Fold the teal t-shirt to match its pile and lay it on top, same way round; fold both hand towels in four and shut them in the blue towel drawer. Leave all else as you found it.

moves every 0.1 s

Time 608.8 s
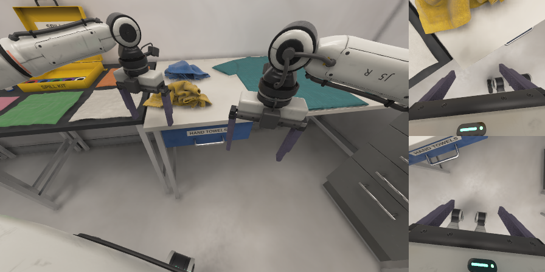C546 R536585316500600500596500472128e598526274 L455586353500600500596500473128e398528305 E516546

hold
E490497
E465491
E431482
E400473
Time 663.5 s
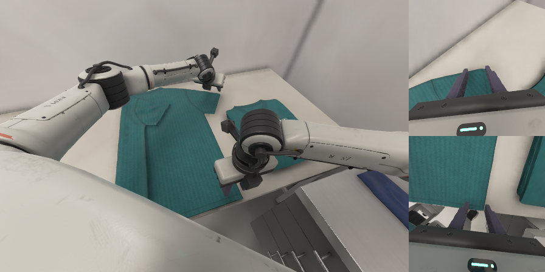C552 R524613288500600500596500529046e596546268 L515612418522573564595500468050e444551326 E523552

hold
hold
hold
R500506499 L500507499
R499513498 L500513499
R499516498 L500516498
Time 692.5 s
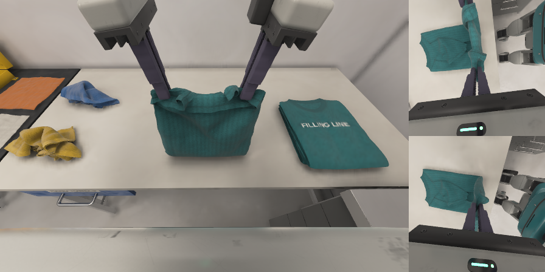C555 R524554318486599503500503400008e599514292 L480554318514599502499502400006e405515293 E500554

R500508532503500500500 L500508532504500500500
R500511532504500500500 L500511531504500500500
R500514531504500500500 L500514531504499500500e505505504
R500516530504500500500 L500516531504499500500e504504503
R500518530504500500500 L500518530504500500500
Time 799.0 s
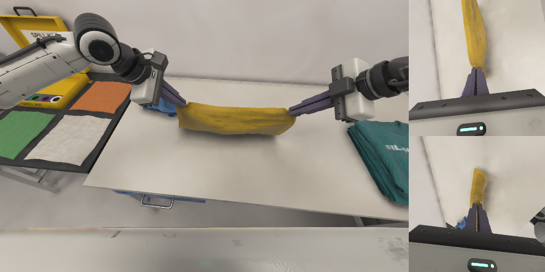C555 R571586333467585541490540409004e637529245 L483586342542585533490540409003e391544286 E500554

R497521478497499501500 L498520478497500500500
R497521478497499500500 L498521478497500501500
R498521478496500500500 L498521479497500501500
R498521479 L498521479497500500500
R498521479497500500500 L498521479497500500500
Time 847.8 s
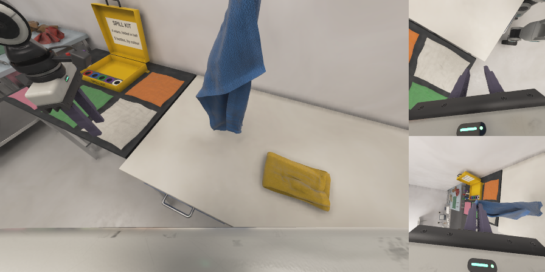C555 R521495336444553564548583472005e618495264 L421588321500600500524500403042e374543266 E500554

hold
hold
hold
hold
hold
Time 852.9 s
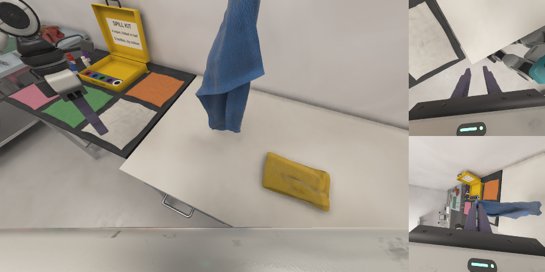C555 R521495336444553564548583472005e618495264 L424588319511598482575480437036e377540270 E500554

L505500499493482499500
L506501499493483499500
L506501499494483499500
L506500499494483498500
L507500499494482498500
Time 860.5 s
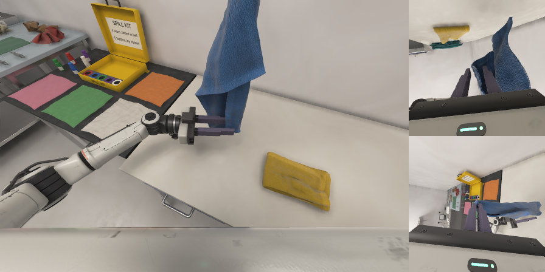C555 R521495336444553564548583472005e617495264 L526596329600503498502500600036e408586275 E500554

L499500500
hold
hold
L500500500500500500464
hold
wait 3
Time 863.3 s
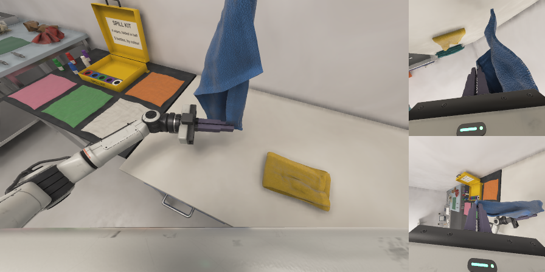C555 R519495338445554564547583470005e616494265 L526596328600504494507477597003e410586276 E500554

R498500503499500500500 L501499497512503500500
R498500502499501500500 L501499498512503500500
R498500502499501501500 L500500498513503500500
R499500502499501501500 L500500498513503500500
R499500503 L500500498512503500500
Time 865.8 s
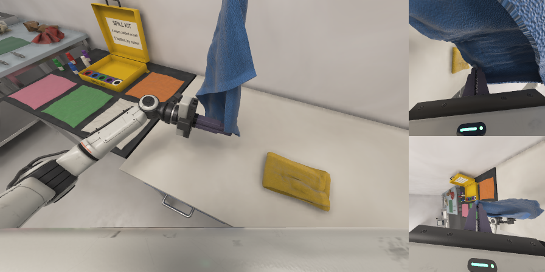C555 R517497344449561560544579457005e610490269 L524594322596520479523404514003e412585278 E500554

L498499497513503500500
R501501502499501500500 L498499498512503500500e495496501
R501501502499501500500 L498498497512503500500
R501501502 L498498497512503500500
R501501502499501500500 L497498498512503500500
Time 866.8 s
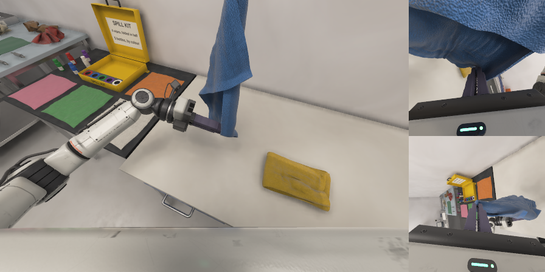C555 R518499346450564559543577452005e609490271 L521592319594529480522408467003e408582278 E500554

R502502502499501500500 L497498498512503500500
R502501501499501500500 L497497498512503500500
R501501501498501500500 L498497498511503500500
R501501501 L499498498507501500500
hold
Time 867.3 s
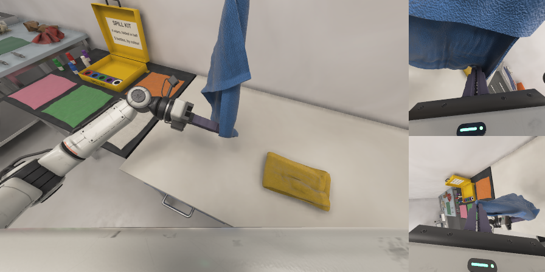C555 R519500347451565558542576450004e608490271 L520591318593533482520416451003e406582277 E500554

hold
hold
hold
hold
hold
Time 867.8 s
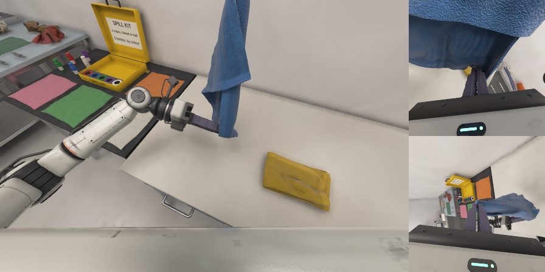C555 R519500347451565558542576450004e608490271 L520591318593533482520415451003e406582277 E500554

R500500501 L498499499506502500500
R501501501499500501500 L497498498511503500500
R502502501499501501500 L497497498512503500500
R502502502499501500500 L497496498512503500500
R501502502498501500500 L497496497512503500500
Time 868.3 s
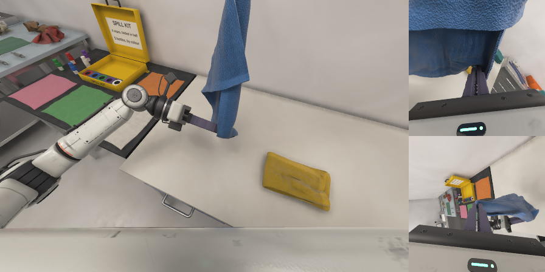C555 R520500347451566557541575449004e608491271 L519589317592536484518427434003e404581277 E500554

R501502502498501500500 L496496497512503500500
R502502502499501500500 L496496497513503500500
R502502501499501500500 L496496498513503500500e493496498
R502502501 L497496497512503500500e493496498
R502502502499501500500 L496496497512503500500e494497498
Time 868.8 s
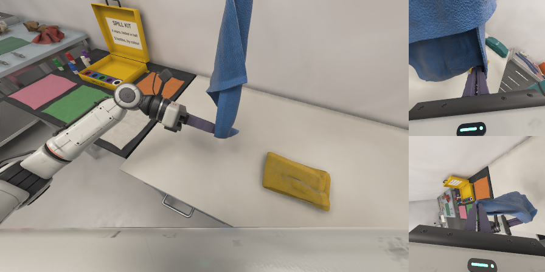C555 R521502348452567556541574446004e608491272 L517587316591539488514444418003e401580275 E500554

R502502502498501500500 L496496498512503500500e494498497
R502502502 L496496497512503499500
R502502501499501500500 L496496497512503499500
R503503501499501500500 L496495497512503500500
R503503501499501500500 L496495497512503500500
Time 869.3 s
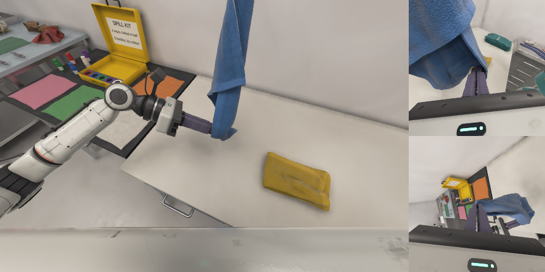C555 R522503349453569555540573444004e608491272 L514585314591541492508464407003e398579273 E500554

R502503502498501500500 L496495497512503500500
R502502502 L496495497512503500500
R502502502499501500500 L496495497512503500500
R502502502499501501500 L496494497512503500500
R502503502 L496494497513503500500
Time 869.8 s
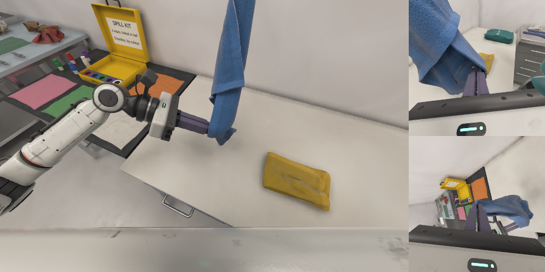C555 R523504350453570554539572442004e608492273 L512582313591542497503486401003e395578271 E500554

R503503502498501500500 L496494497513503500500
R503503502 L495494497511503500500
R503504501496503501500 L492493497508502504500
R505507501493505501500 L489490496505501509500
R508510500491506501500 L486485496503500512500
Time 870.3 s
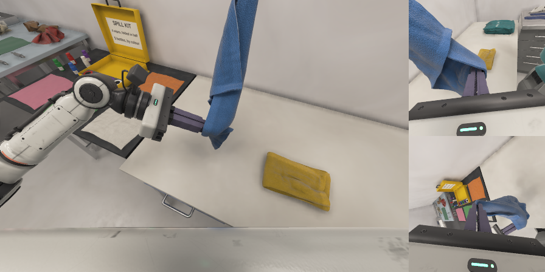C555 R525507351455573551535567434004e607492274 L508578311587550501500502400003e391574272 E500554

R509513500491507502500 L481480496502499512500
R510516499491507502500 L478475497502500512500
R511517498491506502500 L476472498502500512500
R512518498491506501500e504502498 L474471499502500512500
R513518497491507501500 L474471500502500512500
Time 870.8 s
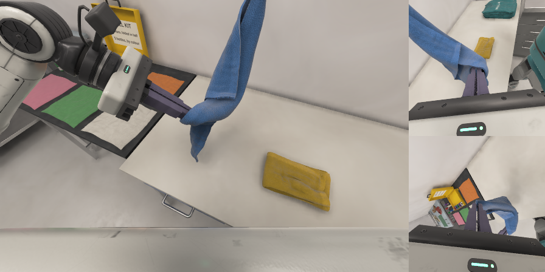C555 R531516350459580543524556420004e608494274 L495563309573568504500506400003e388559278 E500554

R511516495491507501500 L476472503502500512500
R510517494491506502500 L478473505502499512500
R509515493492506501500 L480476509503499512500
R508514491492505501500 L481479511504499512500
R506512489493505501500 L481480513505498512500
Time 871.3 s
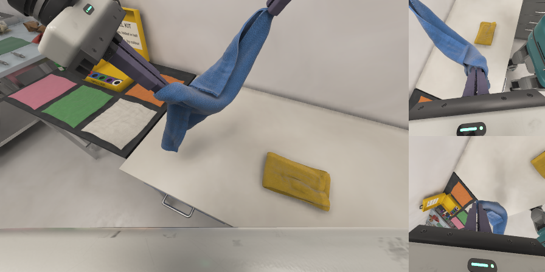C555 R536525346461585535513543411004e611496273 L483550314556582510500511401003e391543286 E500554

R506513487493505501500 L480481515505498511500
R507512485493505501500 L479482517505498511500
R506512484494504501500 L478482519505498512500e502471502
R506511483494504500500 L477482521505498512500e500464498
R506511481493505501500 L476482522505498511500e498463494
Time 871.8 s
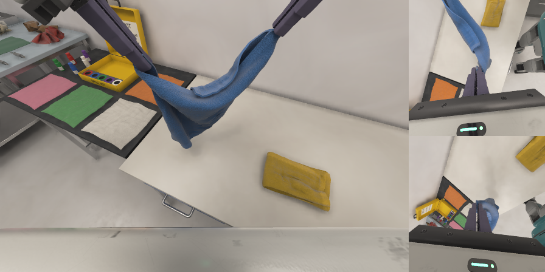C555 R539531338462588529504533406004e615498270 L471540324537591519500520402003e393527288 E500554

R505511480493505501500 L475483523506498511500e499465493
R504510481494504501500 L477485523506498511500e501468493
R503506487496502500500 L486491515504498507500e501480495
L495497505
hold
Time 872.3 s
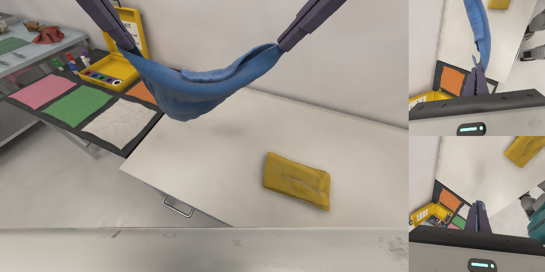C555 R541534331463590524500526403004e618499267 L463535332524594525500526403003e393515285 E500554

hold
hold
hold
hold
hold
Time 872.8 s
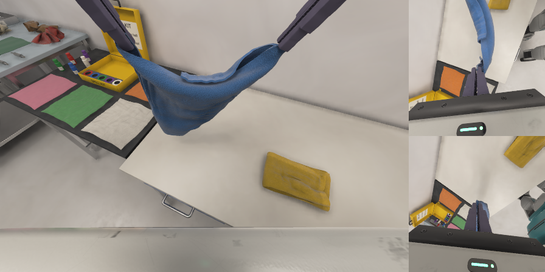C555 R541534331463590524500526403004e618499267 L463535331525594525500526403003e393515285 E500554

hold
hold
hold
hold
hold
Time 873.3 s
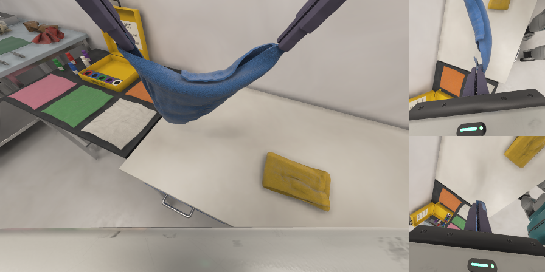C555 R541534331463590524500526403004e618499267 L463535331525594525500526403003e393515285 E500554

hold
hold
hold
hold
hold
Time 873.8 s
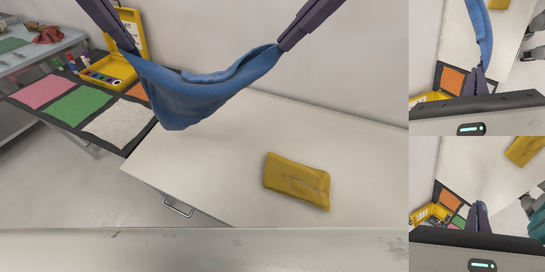C555 R541534331463590524500526403004e618499267 L463535331525594525500526403003e393515285 E500554

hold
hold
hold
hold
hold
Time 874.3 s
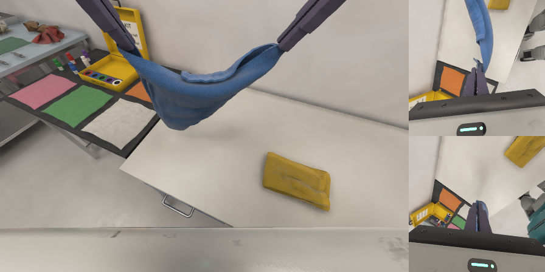C555 R541534331463590524500526403004e618499267 L463535331525594525500526403003e393515285 E500554

R501514500500499507500 L504488502505499503500e504485498
R502527500500497513500 L508476503510498505500e508475497
R504532500500496516500 L512471503512497506500e512473498
R502531500500496516500 L511473503511497506500e512474497
R498530500500496516500 L509475503511497506500e512472494
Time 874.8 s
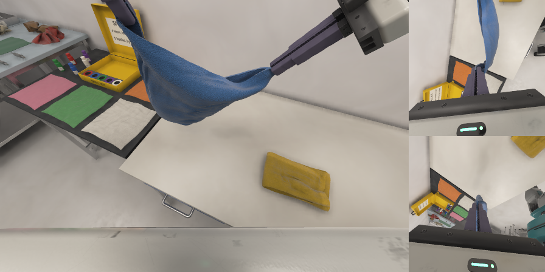C555 R541549331441578521499526404004e628513262 L468523333514590542501542409003e397504284 E500554

R497529499500496516500 L510476503512497505500e512476495
R498528499500496516500 L512476503512498505500e513479496
R498528500499497515500 L512478503511498506500e514478494
R495528500498500515500 L512480502510497506500e516476492
R492526501496503515500 L512480501508496505500e517477493
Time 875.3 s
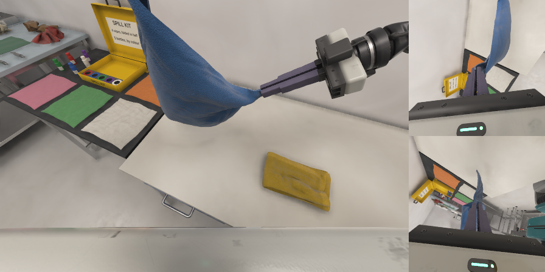C555 R539564331420557518496524403004e633527256 L474511334503580559500560420003e405490281 E500554

R487526501495505514500 L512481500507496504500e518477492
R482526502495505514500 L512482500507496504500e518477490
R477525502495505515500 L513482500508496504500e520480491
R473524503495505515500 L514483500508496504500e521483493
R470524504495505514500 L514485500507496504500e522483491
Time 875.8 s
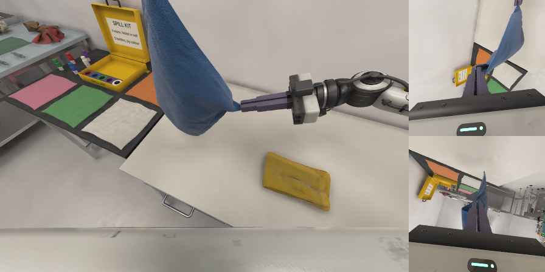C555 R527578332409535521482511402004e633536258 L481501334492572569501570428003e416479276 E500554

R467524504495505514500 L514485500507496504500e522481488
R464523504495506514500 L514485499507496505500e523483489
R465521504496506514500 L513487499507497504500e522488493
R479513502497504509500 L509493499504498502500
R493505501 L502497500502499501500
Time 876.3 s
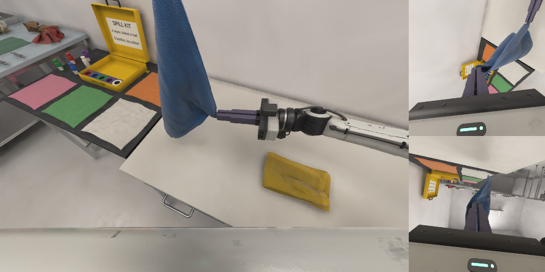C555 R512588334405517527473499404004e626552265 L488496334483564575500576435003e427472272 E500554

R500501500500500499500
hold
hold
hold
hold
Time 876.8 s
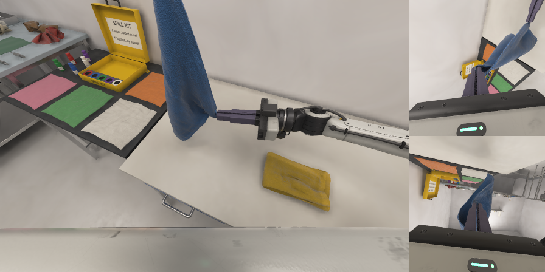C555 R512588334405517526473500404004e626553266 L487495334483563576500577436003e427472272 E500554

L500499499
hold
hold
hold
hold
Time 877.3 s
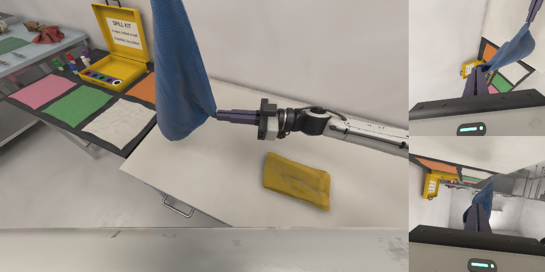C555 R512588334405517526473500404004e626553266 L488495334483563575500577436003e427472272 E500554

hold
hold
hold
hold
hold
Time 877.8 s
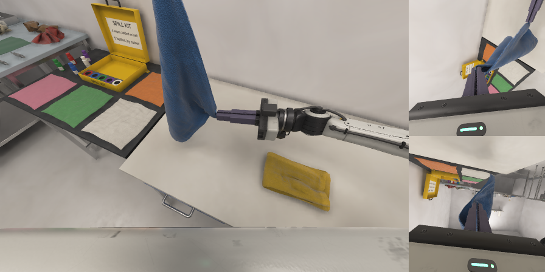C555 R512588334405517526473500404004e626553266 L488495334483563575500577436003e427472272 E500554

hold
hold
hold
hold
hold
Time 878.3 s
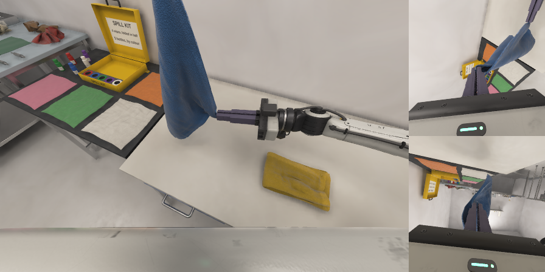C555 R512588334405517526473500404004e626553266 L488495334483563575500577436003e427472272 E500554

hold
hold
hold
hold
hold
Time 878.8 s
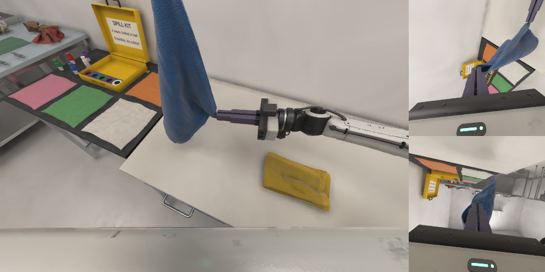C555 R512588334405517526473500404004e626553266 L488495334483563575500577436003e427472272 E500554

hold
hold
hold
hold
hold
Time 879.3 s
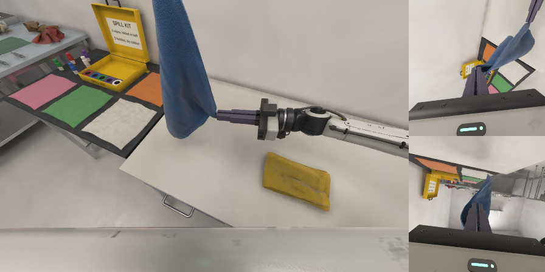C555 R512588334405517526473500404004e626553266 L488495334483563575500577436003e427472272 E500554

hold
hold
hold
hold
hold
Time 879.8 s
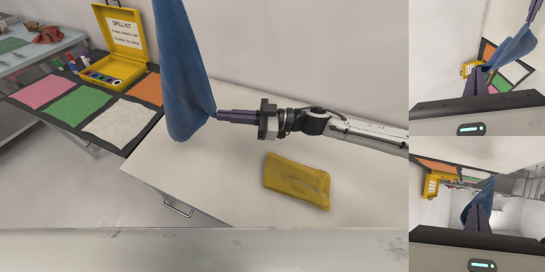C555 R512588334405517526473500404004e626553266 L488495334483563575500577436003e427472272 E500554

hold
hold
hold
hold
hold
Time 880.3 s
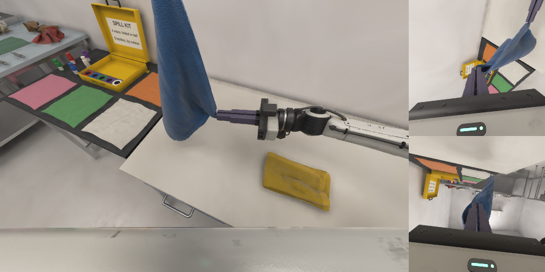C555 R512588334405517526473500404004e626553266 L488495334483563575500577436003e427472272 E500554

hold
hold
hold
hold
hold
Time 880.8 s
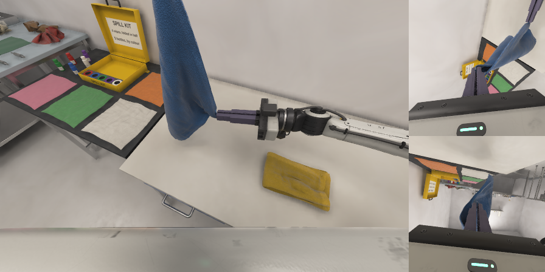C555 R512588334405517526473500404004e626553266 L488495334483563575500577436003e427472272 E500554

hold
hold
R501500500500500500536
hold
hold
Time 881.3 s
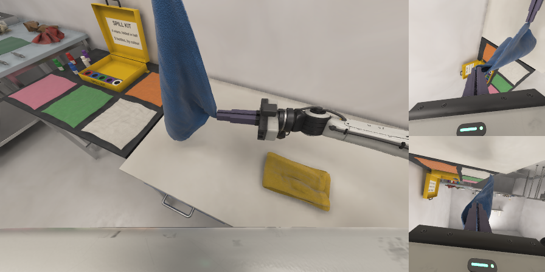C555 R512588334405517526473500404004e626553265 L488495334483563575500577436003e427472272 E500554

hold
hold
hold
hold
hold
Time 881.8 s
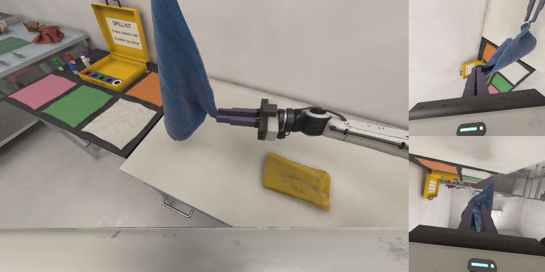C555 R512588334405517526473500404031e626553265 L487495334483563576500577436003e427472272 E500554

hold
hold
hold
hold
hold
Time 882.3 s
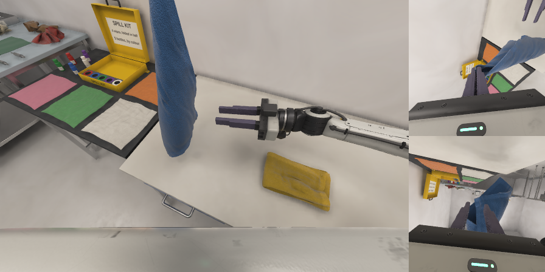C555 R512588334405517526473500404040e626553265 L487495334483563576500577436003e427472272 E500554

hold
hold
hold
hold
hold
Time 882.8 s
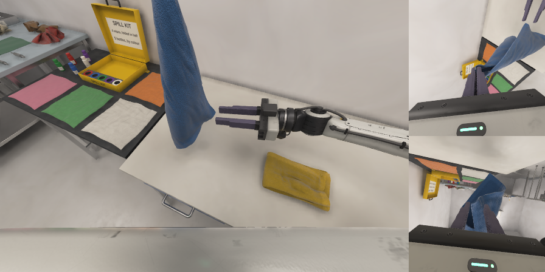C555 R512588334405517526473500404040e626552265 L488495334483563575500577436003e427472272 E500554

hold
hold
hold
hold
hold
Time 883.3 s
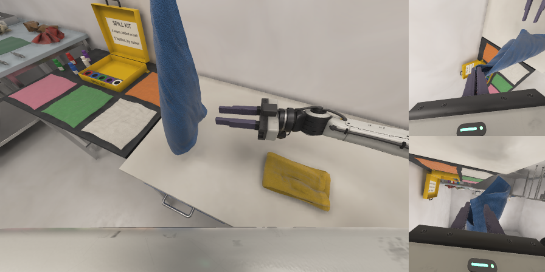C555 R512588334405517526473500404040e626552265 L488495334483563575500577436003e427472272 E500554

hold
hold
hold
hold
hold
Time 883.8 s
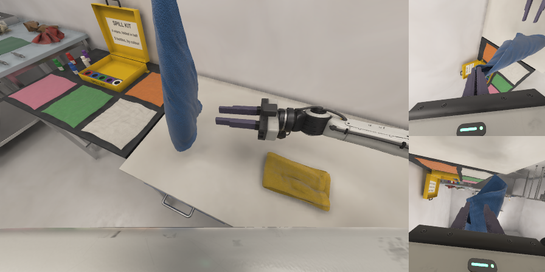C555 R512588334405517526473500404040e626552265 L488495334483563575500577436003e427472272 E500554

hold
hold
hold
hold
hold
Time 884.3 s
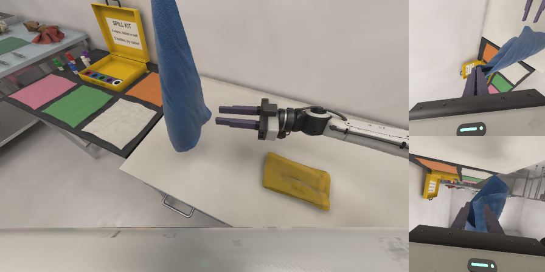C555 R512588334405517526473500404040e626552265 L488495334483563575500577436003e427472272 E500554

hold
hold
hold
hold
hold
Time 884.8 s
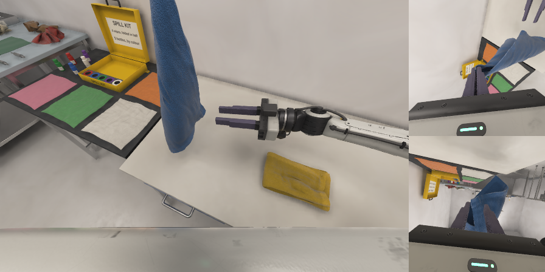C555 R512588334405517526473500404040e626552265 L487495334483563575500577436003e427472272 E500554

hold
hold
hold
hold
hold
